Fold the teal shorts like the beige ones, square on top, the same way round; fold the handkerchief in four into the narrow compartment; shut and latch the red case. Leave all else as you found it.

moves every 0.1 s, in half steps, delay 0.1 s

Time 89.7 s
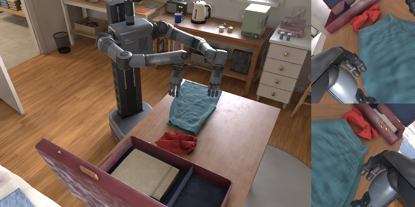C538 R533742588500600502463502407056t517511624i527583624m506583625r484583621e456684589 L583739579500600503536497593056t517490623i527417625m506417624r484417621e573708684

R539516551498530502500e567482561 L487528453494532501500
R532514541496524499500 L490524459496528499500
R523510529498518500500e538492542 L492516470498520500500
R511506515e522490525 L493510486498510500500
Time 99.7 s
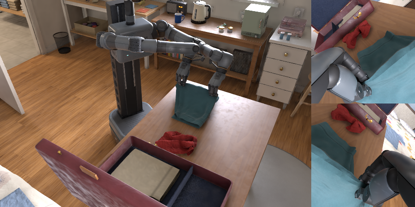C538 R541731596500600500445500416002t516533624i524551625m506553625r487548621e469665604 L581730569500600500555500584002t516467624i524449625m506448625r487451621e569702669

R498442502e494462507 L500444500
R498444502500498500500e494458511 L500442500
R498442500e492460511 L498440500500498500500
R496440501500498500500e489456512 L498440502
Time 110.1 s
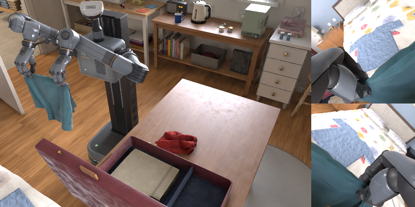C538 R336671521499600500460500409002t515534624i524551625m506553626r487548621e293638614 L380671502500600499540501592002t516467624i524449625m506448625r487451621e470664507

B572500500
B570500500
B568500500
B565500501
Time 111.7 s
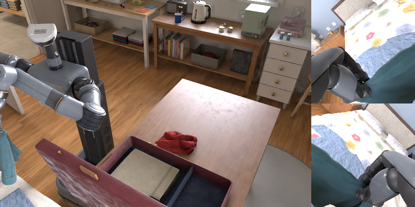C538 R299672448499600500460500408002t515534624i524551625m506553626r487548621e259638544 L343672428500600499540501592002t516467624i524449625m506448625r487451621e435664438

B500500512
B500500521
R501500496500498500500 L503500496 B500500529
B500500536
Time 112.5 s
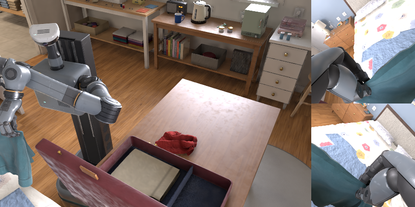C538 R318671436500600500477499403002t515534624i524551625m506553626r487547621e262638521 L365671425500600499523501597002t515467624i524449625m506448625r487451621e456664451

B500500565
L504498501 B500500570
B500500574
Rt506536483 B500500577
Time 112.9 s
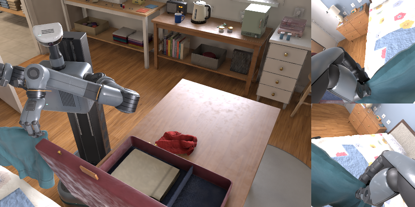C538 R342671427500600500497500400002t515534624i524551625m506553626r487547621e270638498 L390671426500600499503501600002t515467624i524449625m506448625r487451621e475664470

R500498500 B500500579
B500500582
B500500584
B500500585
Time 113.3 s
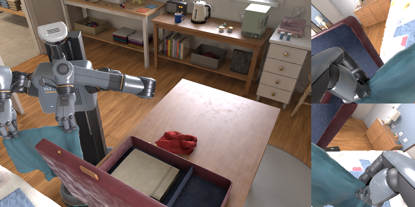C538 R372671422500600500521500402002t516534624i524551625m506553626r487547621e286638474 L420671433500600499479501598002t514467624i524449625m506448625r487451621e491664497

B500500584
R500498502 B500500584
B500500582
B500500581
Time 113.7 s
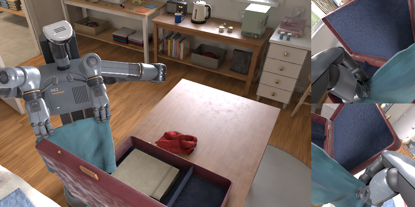C538 R405671426500600499545500411002t516534624i524551625m506553626r487547621e308638454 L448671447500600499455501590002t514467624i524449625m506448625r487451621e500664527

B500500578
B500500574
B500500570
B500500565
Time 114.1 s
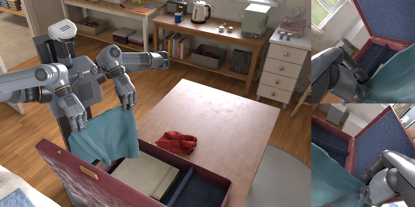C538 R432671436500600499564500423002t516534624i524551625m506553626r487547621e331638441 L469671467500600499436501577002t513467624i524449625m506448625r487451621e502664556

B500500560
B500500554
R496500499 B500500548
B500500541
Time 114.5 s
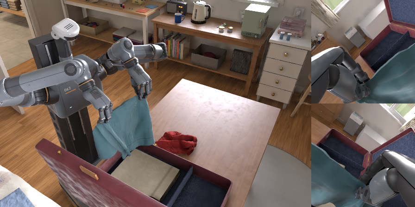C538 R452671448500600499577500436002t517534624i524551625m506553626r487547621e350638435 L482671485501600499423501564002t513467624i524449625m506448625r487451621e499664577

B500500534
B500500527
R498498498 L498500498 B500500520
B500500513
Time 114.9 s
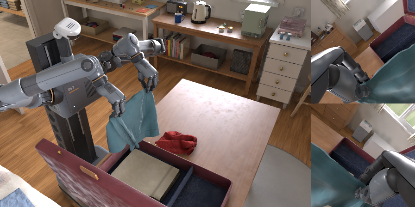C538 R461671455500600499583500444001t517534624i524552625m506553626r487547621e360638433 L488671495501600499417501557002t513467624i524449625m506448625r487451621e497664587

R496498497 L498498498 B500500506
hold
hold
hold
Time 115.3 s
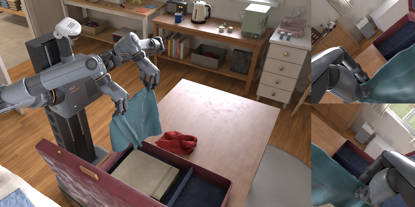C538 R462671457500600499584500445001t517534624i524552625m506553626r487547621e361638433 L489671497501600500416501555002t513467624i524449625m506447625r487451621e496664589

hold
hold
hold
hold
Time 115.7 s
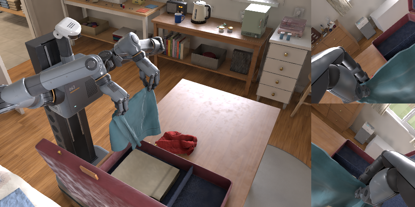C538 R462671457500600499584500445001t517534624i524552625m506553626r487547621e361638433 L489671497501600500417501555002t513467624i524449625m506447625r487451621e496664588

hold
hold
hold
hold
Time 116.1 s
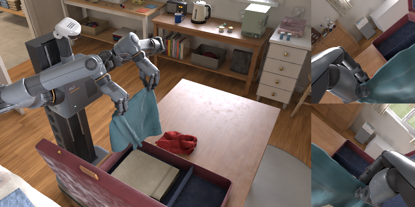C538 R462671456500600499584500445001t517534624i524552625m506553626r487547621e361638433 L489671497501600500417501555002t513467624i524449625m506447625r487451621e496664588

hold
hold
hold
hold
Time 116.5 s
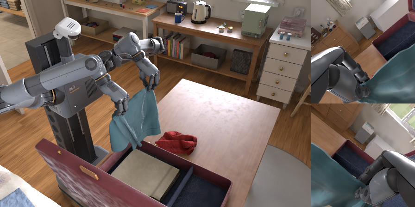C538 R462671456500600499584500445001t517534624i524552625m506553626r487547621e361638433 L489671497501600500417501555002t513467624i524449625m506447625r487451621e496664588

hold
hold
hold
hold
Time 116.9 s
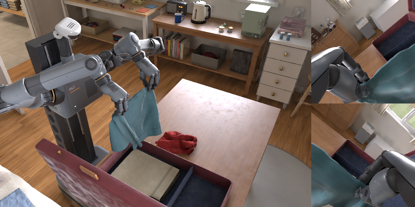C538 R462671456500600499584500445001t517534624i524552625m506553626r487547621e361638433 L489671497501600500417501555002t513467624i524449625m506447625r487451621e496664588

hold
hold
hold
hold
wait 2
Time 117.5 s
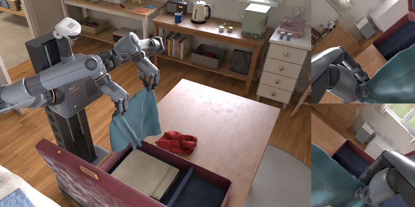C538 R462671456500600499584500445001t517534624i524552625m506553626r487547621e361638433 L489671497501600500417501555002t513467624i524449625m506447625r487451621e496664588

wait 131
L500500500
R500500500
Re498492498 Le501494504
Lt508463483
Re498486498 Le501490506
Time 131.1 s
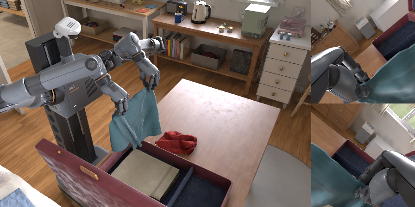C538 R462671457500600499584499445001t517534624i524552625m506553626r487547621e361637433 L489671497501600500417501555002t513467624i524449625m506447625r487451621e496663589

Re498484498 L498500502e501488506
Re499480496 Le500484508
Re499480496 Le500486508
Re499478496 Le500484508
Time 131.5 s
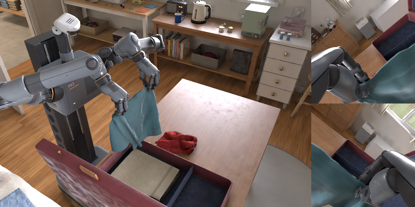C538 R462671456500600499584500445001t517534624i524552625m506553626r487547621e360634432 L489671497501600500417501555002t512467624i524449625m506447625r487451621e497661590

Re499476496 Le500482508
Re499472496 L500500500e500480510
Re499472494 Le500478510
R498502500e501470494 Le500478510
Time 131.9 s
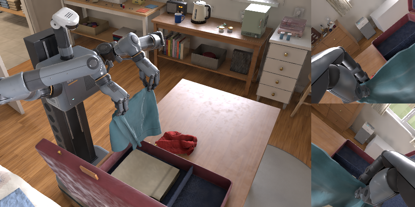C538 R462671457500600499584500445001t517534624i524552625m506553626r487547621e360627431 L489672497501600500416501555002t512467624i524449625m506447625r487451621e497655592

Re501468494 Le500476510
Re503466495 Le500476510
Re503466495 Le500474510
Re505466495 Le500474510
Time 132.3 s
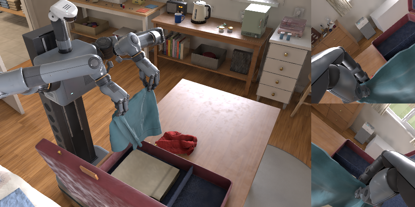C538 R462672456500600499584500445001t517534624i524552625m506553626r487547621e361622430 L489672497501600500417501555002t512467624i524449625m506447625r487451621e497651593

Re505466495 Le500474510
Re505466495 Le500474508
Re507464495 Le500474508
Re509464496 Le500474508
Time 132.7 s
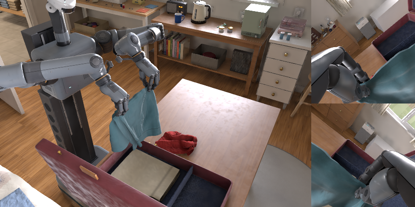C538 R462672456500600500584500445001t517534624i524552625m506553626r487547621e362612429 L489672497501600500416501555002t512467624i524449625m506447625r487451621e497644595

R500498502e509464496 Le498474508
Re509466496 Le499474506
Re509468496 Le499476506
Re509468496 Le499478506
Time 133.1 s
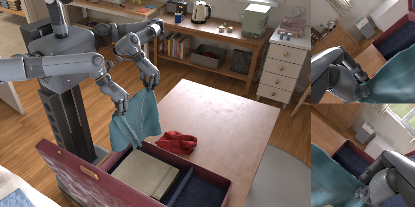C538 R462672457500600500584500445001t517534624i524552625m506553626r487547621e364607428 L489672497501600500416501555002t512467624i524449625m506447625r487451621e497640596

R498498500500502500500e511468496 Le499476504
R500498500e511468496 Le499476504
Re511470496 Le499478504
Re511472496 Le499480504
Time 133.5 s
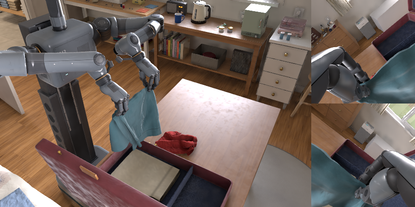C538 R462672457500600500583500445001t517534624i524552625m506553626r487547621e367598427 L489672497501600500417501555002t512467624i524449625m506447625r487451621e497634597

Re511472496 Le499478504
R498498500e511474496 Le498478502
R498498500e509476496 Le498482502
Re509480498 Le498486502
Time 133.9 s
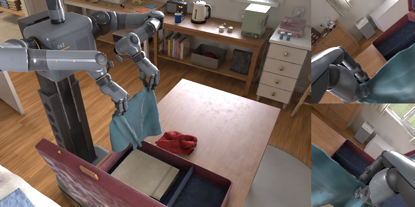C538 R462672456500600500583500445001t517534624i524552625m506553626r487547621e369593426 L489672497501600500417501555002t512467624i524449625m506447625r487451621e497629598

Re506484499 L500498502e500488502
Re506486499 Le500488502
R500496500e504488499 L500496500e500490502
Re502490498 Le500492500
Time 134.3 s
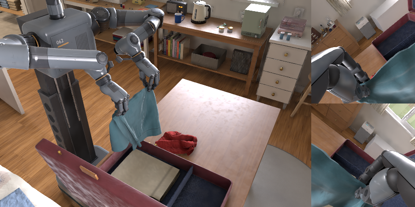C538 R462672457500600500583500445001t517534624i524552625m506553626r487547621e371589426 L489672497501600500417501555002t512467624i524449625m506447625r487451621e496627598

hold
Re500496498 Le500496502
hold
hold
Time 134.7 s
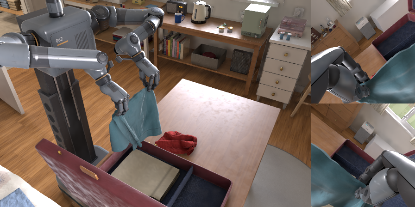C538 R462671456500600500583500445001t517534624i524552625m506553626r487547621e371589426 L489671497501600500417501555002t512467624i524449625m506447625r487451621e496626598

hold
hold
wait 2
R502498490500502500500 L504498491
R507498477498504500500 L508498479498500498500
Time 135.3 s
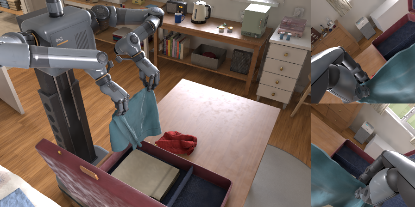C538 R462671456500600500583500445001t517534624i524552625m506553626r487547621e371589426 L489672496501600500416501555002t512467624i524449625m506447625r487451621e496626598

R513498464498506498500 L511498466
R518498453498508498500 L517498456498500498500
R519498449498510498500 L518498451
R518498451498510498500 L518498451498500498500
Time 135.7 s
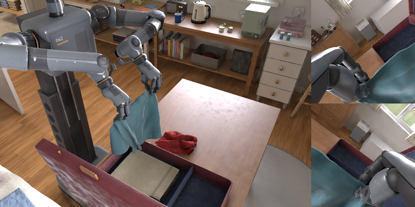C538 R465671448501600498580498440001t516534624i524552625m506553626r487547621e371590425 L492671488502600499417502555002t512467624i524449625m506447625r487451621e497628592

R518498451498510498500 L519498455498500498500
R518498451498510498500 L519498455498500498500
R518498453496510497500 L517498455498500498500
R516498450496510497500 L518498453496500497500
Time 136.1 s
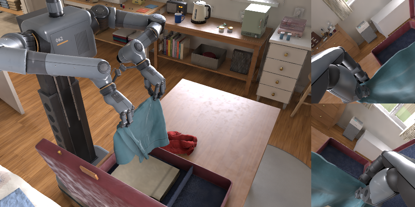C538 R470671437502600497575496434001t516534624i524552625m506553626r487547621e371591425 L496671478503600498417504555002t512467624i524449625m506447625r487451621e498630582

R516498450498510498500 L520498453497500495500e500496461
R518500451498510498500 L520498453
R518500451498510498500 L520496453498500498500
R518498451496510497500 L519498455498500498500
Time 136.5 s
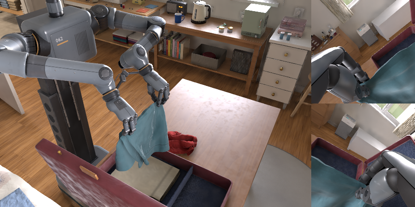C538 R474671425504600495569494428001t516534624i524551625m506553626r487547621e373593424 L501671465505600497417506555002t513467624i524449625m506447625r487451621e497630570

R518496451496510497500e512500502 L519498455
R516498452498510498500e514500503 L519498457496500497500
R512498462498508498500 L517498465
R508498471498506498500 L513498476498500498500
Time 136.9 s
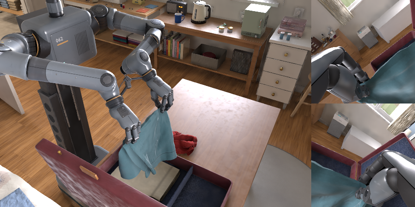C538 R477671416505600494564492424001t516534624i524551625m506553626r487547621e375593425 L504671457506600495417508555002t513467624i524449625m506447625r487451621e496630564

R503498484 L506498489
hold
L501498504
hold
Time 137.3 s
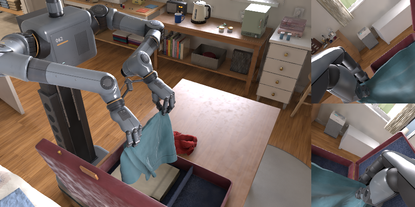C538 R478671413506600494563491423001t516534624i524551625m506553626r487547621e376594425 L505671454507600495417509555002t513467624i524449625m506447625r487451621e495630560

hold
hold
R498498500
hold
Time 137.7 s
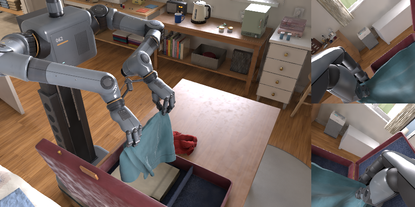C538 R478671413506600493563491423001t516534624i524551625m506553626r487547621e376594425 L505671454507600495417509555002t513467624i524449625m506447625r487451621e495630561

hold
hold
hold
hold
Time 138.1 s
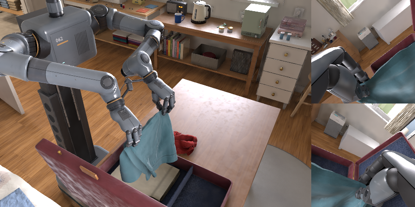C538 R478671413506600493563491423001t516534624i524551625m506553626r487547621e376594425 L505671454507600495417509555002t513467624i524449625m506447625r487451621e495630561

hold
hold
hold
hold
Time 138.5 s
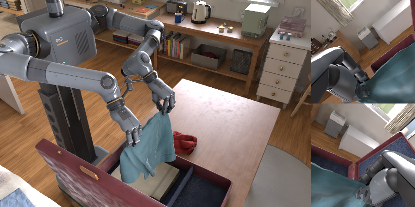C538 R478671413506600493563491423001t516534624i524551625m506553626r487547621e376594425 L505671454507600495417509555002t513467624i524449625m506447625r487451621e495630561

hold
hold
hold
hold
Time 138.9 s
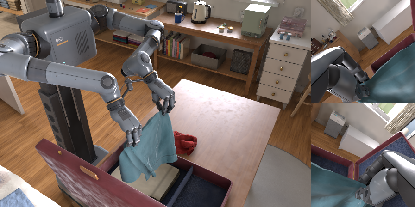C538 R478671413506600493563491423001t516534624i524551625m506553626r487547621e376594425 L505671454507600495417509555002t513467624i524449625m506447625r487451621e495630561

hold
hold
hold
hold
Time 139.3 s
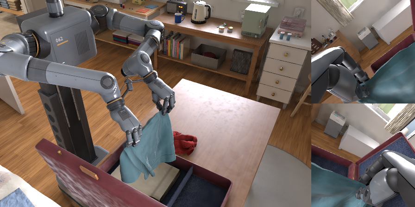C538 R478671413506600493563491423001t516534624i524551625m506553626r487547621e376594425 L505671454507600495417509555002t513467624i524449625m506447625r487451621e495630561

hold
hold
hold
hold
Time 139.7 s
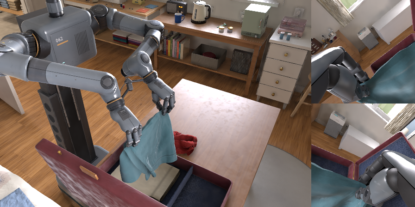C538 R478671413506600493563491423001t516534624i524551625m506553626r487547621e376594425 L505671454507600495417509555002t513467624i524449625m506447625r487451621e495630561

hold
hold
hold
hold
R504502493498502500500 L505502495500500498500
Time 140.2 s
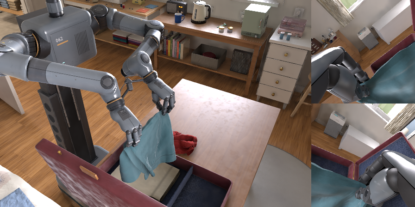C538 R478671413506600493563491423001t516534624i524551625m506553626r487547621e376594425 L505671454507600495417509555002t513467624i524449625m506447625r487451621e495630561

R508506481 L511506486
R514510470498504500500 L518510473498500498500
R518512461496504497500 L520512463
R519512457496504497500 L522514462499500496500
